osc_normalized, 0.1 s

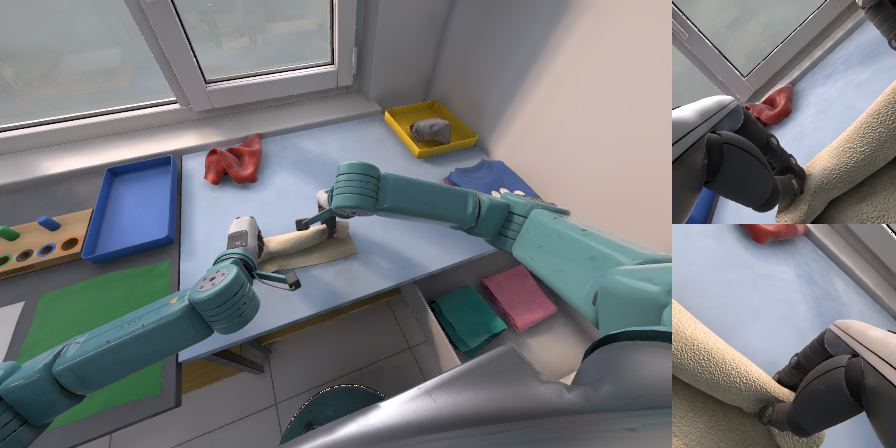R 510 -119 738, -10 6 -99, 99 -8 -11, 6, tips 16 31 125, 22 53 126, 4 52 126. L 522 40 745, 38 -7 -92, -92 5 -38, 0, tips 13 -37 124, 21 -43 123, 5 -49 126. Base. Head -20 54. Camera 203 -25 1203, 55 -20 -81, -34 -94 0

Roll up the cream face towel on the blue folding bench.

[0.000, 0.000, 0.000, 0.000, 0.000, 0.000, 1.00, 0.000, 0.000, 0.000, 0.000, 0.000, 0.000, 0.000, 0.000, 0.000, 0.000, 0.000, 0.000, 0.000, 0.000, 0.000, 1.00, 0.000, 0.000, 0.000, 0.000, 0.000, 0.000, 0.000, 0.000, 0.000, 0.000, 0.000, 0.000, 0.000, 0.000]
